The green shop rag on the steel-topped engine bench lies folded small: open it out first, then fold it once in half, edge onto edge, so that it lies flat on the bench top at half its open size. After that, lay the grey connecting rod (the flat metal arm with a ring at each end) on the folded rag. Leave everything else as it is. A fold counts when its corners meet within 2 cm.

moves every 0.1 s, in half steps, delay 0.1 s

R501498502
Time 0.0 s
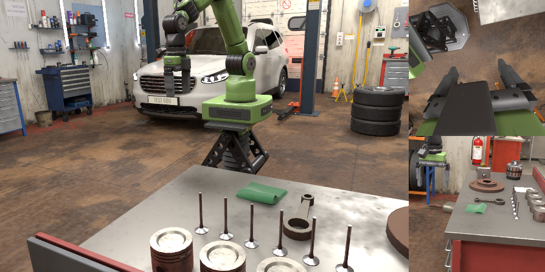C517 R474541522500600500455500411094e510448564

R512506489500504500500
R527516471500510500494
R547530448500518500500
R560540432498524501492
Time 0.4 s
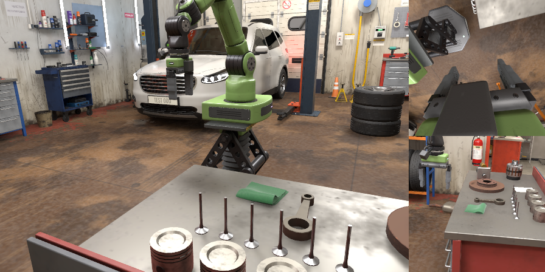C517 R478544518500600500450500413088e510449563

R569546422497526499500
R570546421497528499497
R571546423499528498500
R571546423497528499496
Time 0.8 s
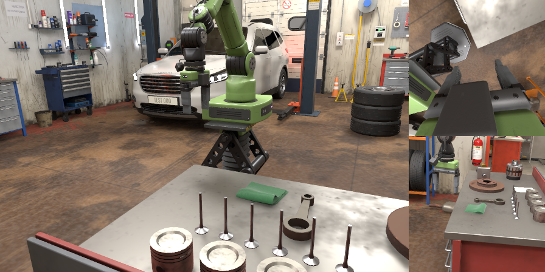C517 R492553502500600499434500425081e511454552

R570546424497528499500
R569546422498528501496
R569546422498526501500
R571546423497526499496e520560438
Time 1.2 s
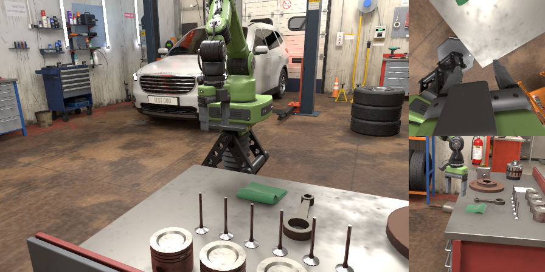C517 R507564485500600498420499440073e514463538

R570546424497528499500
R568546425497528499497
R570546424497528499500
R570544424497528499496
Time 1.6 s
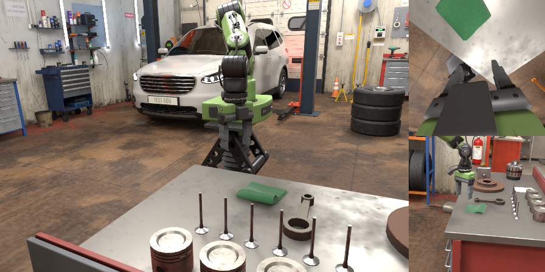C517 R522574469500600497410499457066e520477525

R569544422497526499500
R567544423497526499500
R558540435497524499500
R541528451498518501500
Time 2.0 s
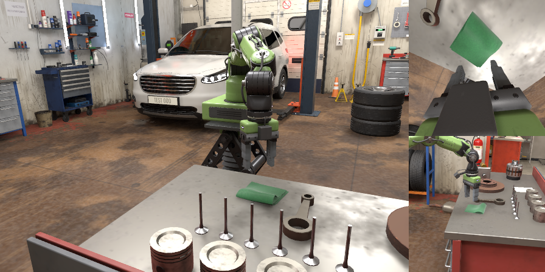C517 R537584453501600497403500476062e533497514

R523514471498510501500
R510504490497504499497
R500498500497500499497
R497494502498500501497
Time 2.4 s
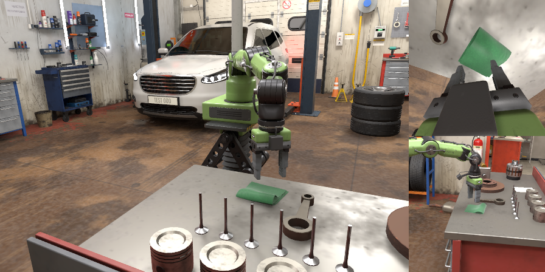C517 R542588447500600496402500483062e541513512

R498496501500500500497
hold
R499498503
hold
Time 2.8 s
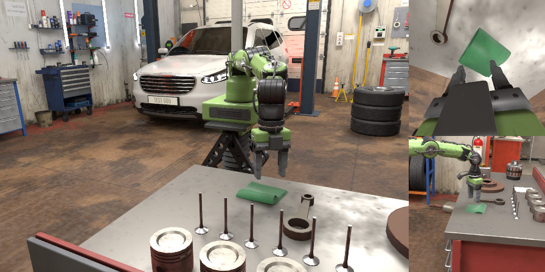C517 R541588447500600496402500482059e541513512

hold
hold
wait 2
R498494505
hold
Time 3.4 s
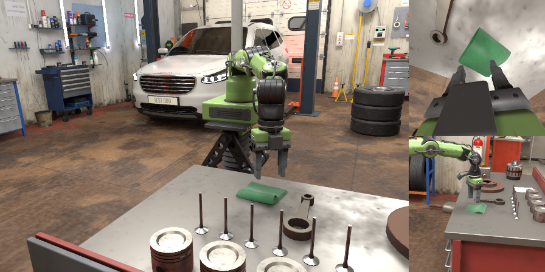C517 R541588447500600496402500482059e541513512

hold
hold
hold
R500516496495496503500
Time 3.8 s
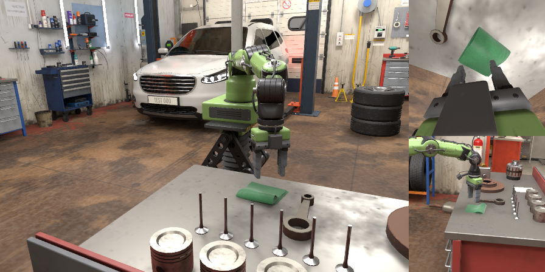C517 R541587447500600496402500483059e541512512

R499534489490494503500
R501540493
R498534497496498500500
R500530500
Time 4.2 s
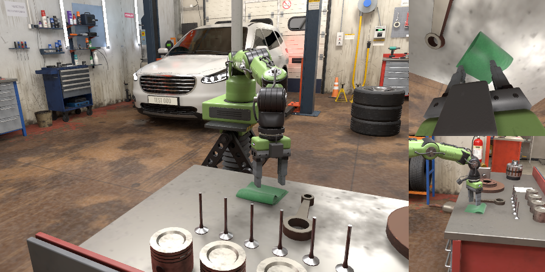C517 R541594446499600492402497480059e541515512

R498526501
R499516503
hold
hold
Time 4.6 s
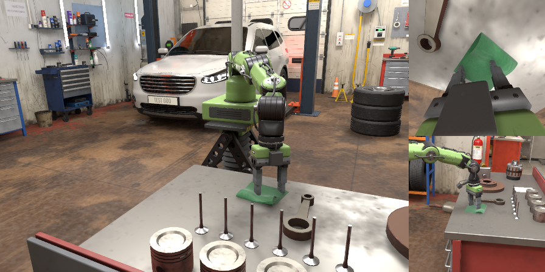C517 R541599445499600491402497479059e541519511

hold
R499504503
R499508503500500500490
R500508504500500500490
R500506504500500500490
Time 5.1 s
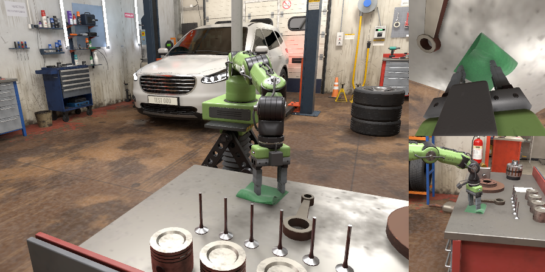C517 R541599445499600491402497479059e541520511

hold
R499506503500500500490
R498506504500500500490
R498506504503500501490
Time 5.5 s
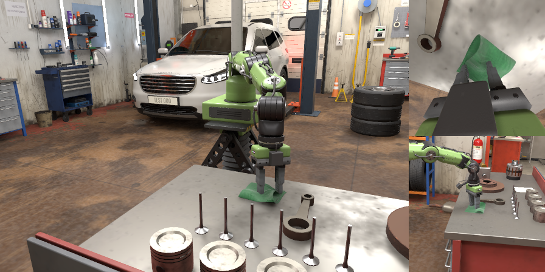C517 R541599445499600490402497480040e541519511

R498506504503500501490
R500506504500500500490
R500506504500500500490
R500506504502500499490
